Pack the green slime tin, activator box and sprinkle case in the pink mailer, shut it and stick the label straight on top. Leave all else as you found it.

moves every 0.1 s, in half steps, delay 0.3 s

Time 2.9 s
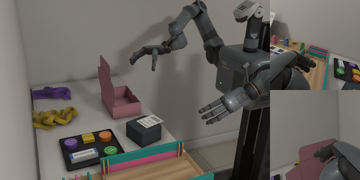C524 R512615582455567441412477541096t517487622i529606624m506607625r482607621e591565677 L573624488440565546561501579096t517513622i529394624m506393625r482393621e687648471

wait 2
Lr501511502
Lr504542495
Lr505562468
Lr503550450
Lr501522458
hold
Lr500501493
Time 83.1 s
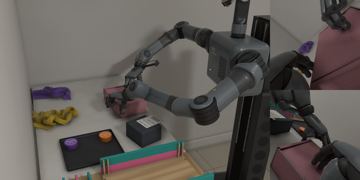C524 R501661607497596473435478428056t517510624i527582625m506584625r487540567e575599699 L477669572470595510567528431069t517496623i527411625m506410624r487460567e566623482

R441486508514476514500t500503500i500495500m500495500 L532450465503482508500t501484498i500507499m500507498r500499498
R432498507514474516500t500503500m500497500 L550486449506474511500t500498500i500503500m500503500r500499500
R430496503514474516500t500503499m500497499 L561500441506470513500t500494499i500506499m500505499r500500499
R430486501516474516500t501512497i500494499m500494498r500500498 L567496441506468515500t499505501i500499500m500500501r500500501
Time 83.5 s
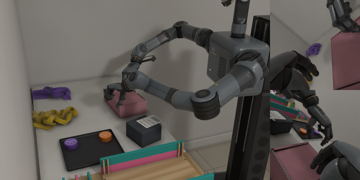C524 R495655609496597478443480421031t517523624i526571625m506571625r487540567e573598698 L476654569467594509569531435048t517485624i527420625m506420624r487460567e565616479

R432478501517474518500t500502500i500499500m500499500r500500499 L573488442506468515500m500499501
R437474500515476518500t500506499i500496499m500497499r500500498 L579482443506468515500r500500501
R447478499514476516500t499495501i500502500m500502501r500500501 L577478443506468513500t500501500
R456482500516474516500m500502501 L575478445506468513500e573512472
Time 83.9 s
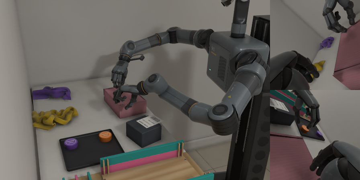C524 R480654610488598488462484409018t517530622i525565624m506565623r487540566e563605692 L489653556456590505578541453039t517480623i526425624m506425624r487460566e580625469

R466486499516476516500i500503501 L568480450504468516500e564510479
R476490499514478514500 L561484457504468516500
R484494500510482513500 L552490465506468513500
R488496502507486509500 L545492472506468513500
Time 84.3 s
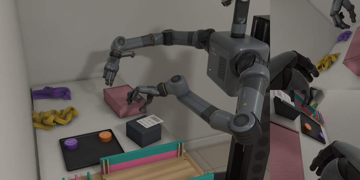C524 R467649610476597496484492402024t516527623i525567624m506567625r487540566e552607683 L507647542445583497582553477042t517482624i526424624m506424625r487460567e600631461

R494498499505492505500 L537496479504468514500
L534498481504468514500
R500500500 L530498482504468516500
L530500484506468515500e503538526
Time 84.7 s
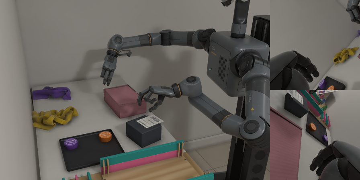C524 R464648610470595499495497400025t516526623i525568625m506567625r487540567e550607681 L515645536439578488579561496042t517482624i526424624m506424625r487460567e607635461

L528500486506468513500e499536524
L526498486504472512500
L521498489503476510500
L515500492503482508500
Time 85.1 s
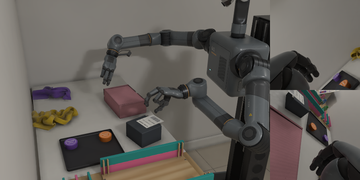C524 R464648610469595499495498400025t516526623i525568625m506567625r487540567e549607681 L522644531435572477570569517042t517482624i526424624m506424625r487460567e609643466

L507500495
hold
hold
hold
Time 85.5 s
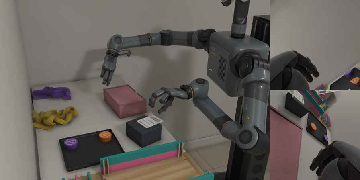C524 R464648610469595499495498400025t516526623i525568625m506567625r487540567e549607681 L526643529434568468562573530042t517482624i526424624m506424625r487460567e609649471

B496500500
B483500500
B468500499
B457501493
L512494503 B455501489
